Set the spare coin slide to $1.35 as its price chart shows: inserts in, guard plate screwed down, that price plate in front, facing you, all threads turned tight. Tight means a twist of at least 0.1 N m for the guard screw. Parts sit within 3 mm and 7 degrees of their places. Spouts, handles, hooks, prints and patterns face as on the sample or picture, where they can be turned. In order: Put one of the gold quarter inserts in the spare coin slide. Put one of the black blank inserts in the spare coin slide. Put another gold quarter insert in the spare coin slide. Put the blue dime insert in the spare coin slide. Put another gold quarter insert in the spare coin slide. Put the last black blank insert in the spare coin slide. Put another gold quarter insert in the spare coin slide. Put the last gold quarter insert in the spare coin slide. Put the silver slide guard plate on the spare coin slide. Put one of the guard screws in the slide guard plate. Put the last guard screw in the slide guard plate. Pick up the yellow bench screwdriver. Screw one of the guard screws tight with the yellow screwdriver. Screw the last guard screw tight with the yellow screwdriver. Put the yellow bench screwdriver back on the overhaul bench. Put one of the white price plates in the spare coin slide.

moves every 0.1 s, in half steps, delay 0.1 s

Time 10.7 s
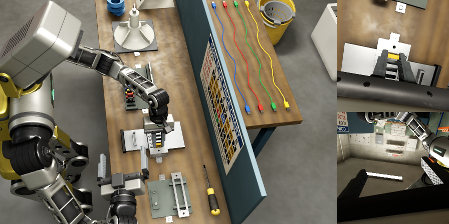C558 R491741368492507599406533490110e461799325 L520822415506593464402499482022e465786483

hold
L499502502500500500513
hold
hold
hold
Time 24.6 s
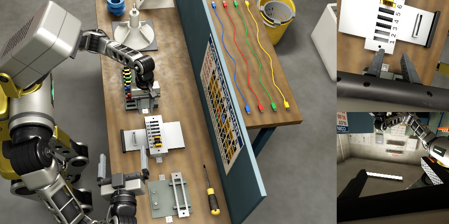C558 R491741368492507599406533490110e461799325 L504815450506594466402500482035e451786511

L450502598
L449502597
L449500597500500500500
L454512591
L463534576
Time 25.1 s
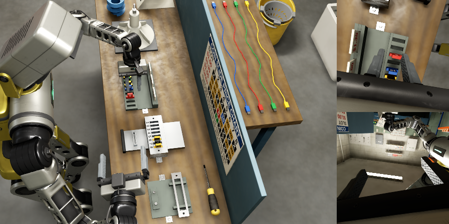C558 R491741368492507599406533490110e461799325 L491815476506594466402500482035e429781530

L476550550
L490554523
L498540506
L500520500
hold
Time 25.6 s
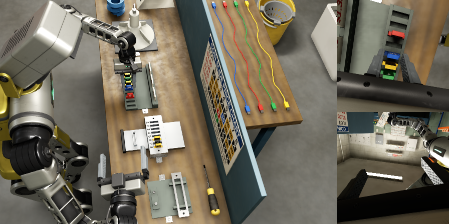C558 R491741368492507599406533490110e461799325 L487826485506594466402500482035e418778534

hold
hold
L501498498500500500466
hold
L500500500
hold
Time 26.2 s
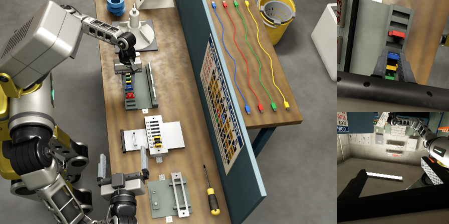C558 R491741368492507599406533490110e461799325 L487827485506594466402500482021e418778534

L500484500
L500452500
L507434488
L520438462503500502500
L534460438505500504500
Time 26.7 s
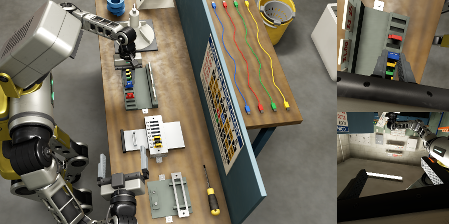C558 R491741368492507599406533490110e461799325 L488817483506594467402500482021e420776535

L543484419506500505500e589536445
L548498410506500505500
L550500407506500505500
L550500407506498502500
L550502407506500502500
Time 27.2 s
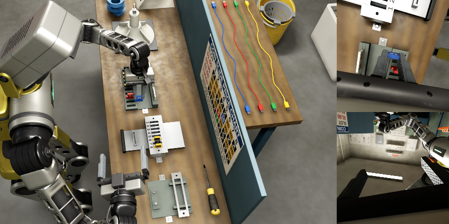C558 R491741368492507599406533490110e461799325 L500813461501596472402496482021e443783521

L549502409508500503500
L549500409506500505500
L547500408505500504500
L548502410506500502500
L539508424504498501500e540490420
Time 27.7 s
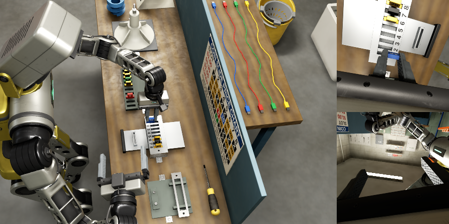C558 R491741368492507599406533490110e461799325 L513814436497597478402493481021e463781499

L525518446502498501500
L512518469500500500500
L506510487
hold
hold
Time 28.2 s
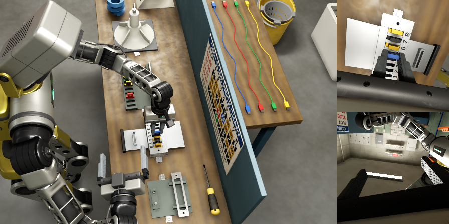C558 R491741368492507599406533490110e461799325 L517817426497598480402493481021e469780486

hold
L499504502
L500510500
L504508498
L505504497
L504504498497500495500
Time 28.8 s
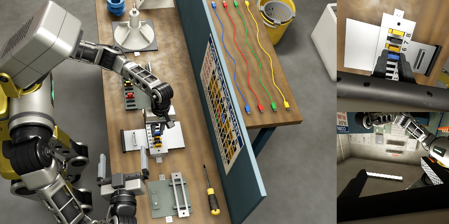C558 R491741368492507599406533490110e461799325 L518818426497598480402493481021e469780486

L500506500492500491500
L498510503481500488500
L496514505476500486500
L496516505482500491500
L498518503
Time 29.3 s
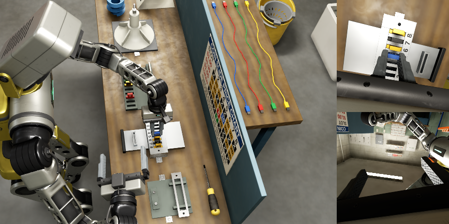C558 R491741368492507599406533490110e461799325 L517821427506594467402500481021e464785492

L500514500
hold
hold
L499502502500500500513
hold
hold
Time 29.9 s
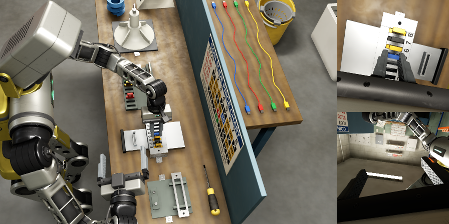C558 R491741368492507599406533490110e461799325 L517823427506594466402500481032e462787493

hold
L500494500
L497472508
L491452521
L479462549
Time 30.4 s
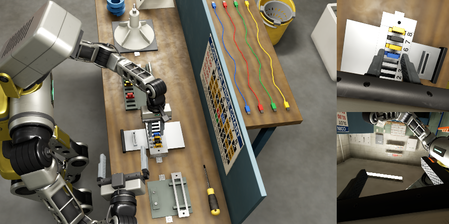C558 R491741368492507599406533490110e461799325 L517821427506594466402500481034e462786494

L465482574
L456496588e450510570
L453500588e443508569
L453502588e438500569
L455500589e437492567
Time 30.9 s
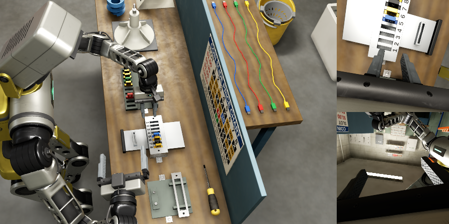C558 R491741368492507599406533490110e461799325 L508815446506594466402500481034e452786510

L455502589502502501500e435488563
L455502589
L453500588
L453500588
L456502588
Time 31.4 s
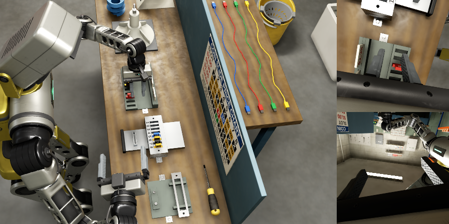C558 R491741368492507599406533490110e461799325 L496815470506594466402500482034e434782527

L459506585
L466526570
L476548550
L487554526
L497544508
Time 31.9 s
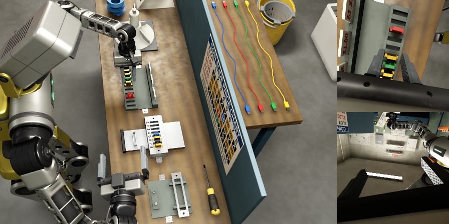C558 R491741368492507599406533490110e461799325 L486821490506594466402500482034e417774537

L500526500
hold
hold
hold
L503500500500500500466
hold
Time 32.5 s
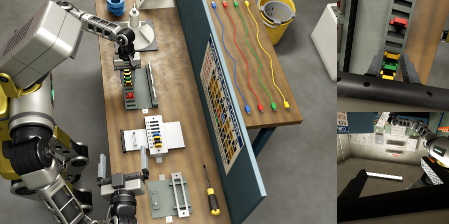C558 R491741368492507599406533490110e461799325 L485827491506594467402500482034e415776536

L500500500
hold
L500482500
L500450500
L508432486502500501500
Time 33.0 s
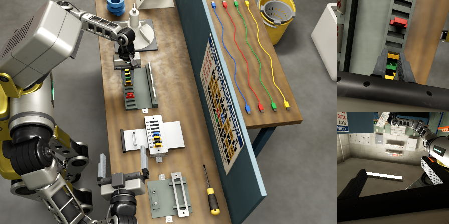C558 R491741368492507599406533490110e461799325 L485826491506594466402500482022e416775536

L520440462503500502500
L534460435503500502500
L543482417505500504500
L550496407506500505500
L552502406506500505500
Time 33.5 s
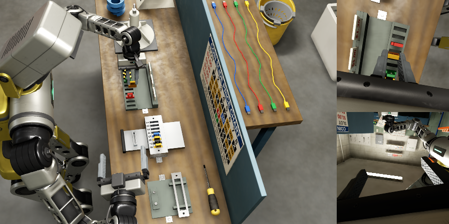C558 R491741368492507599406533490110e461799325 L492813478504595469402498482022e430778531

L550502407508500503500
L549502406506500502500e582516422
L550500404506498502500
L549500406505498504500
L549500409505500504500
